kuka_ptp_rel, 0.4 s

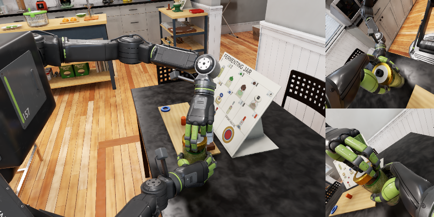R joints 41 34 -79 92 133 19 1, 519 19 90, 19 94 -27, 98 -19 0, 69, tips 15 5 125, 21 89 126, 4 89 125, -12 90 122, -28 87 109. L joints 81 16 -87 58 120 -77 -80, 521 20 158, 0 -1 -100, 44 90 -1, 73, tips 18 -4 125, 24 -92 126, 4 -91 125, -10 -43 56, -22 -42 51. Torso joints 395. Base. Camera 390 -559 610, 6 87 -50, 99 -10 -7

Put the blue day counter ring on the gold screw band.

R: GRIP(54.6)
L: PTP_REL {A1 2.40, A2 0.14, A3 1.48, A4 0.47, A5 0.50, A6 -3.11, A7 1.20}
L: GRIP(90.1)
L: SET_thumb({thumb_x -1.9, thumb_y 8.2, thumb_z 0.0})
L: SET_index({index_x 0.1, index_y -5.3, index_z -0.1})
L: SET_middle({middle_x 2.1, middle_y -7.3, middle_z 0.0})
L: SET_ring({ring_x 0.2, ring_y 2.3, ring_z 7.9})
L: SET_little({little_x 0.5, little_y 2.6, little_z 7.0})
